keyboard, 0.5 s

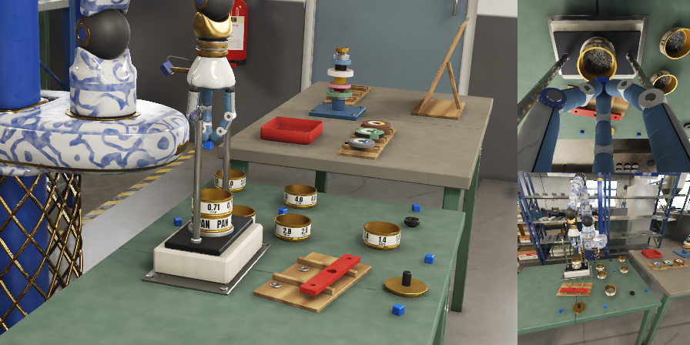R -77 387 1596, -1 100 1, 74 0 67, 5, tips 0 -11 147, 9 6 148, -8 5 147. Base. Camera 1384, 1 28 96, 100 -4 0

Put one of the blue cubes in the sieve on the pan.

> d8 f70 s13 x5
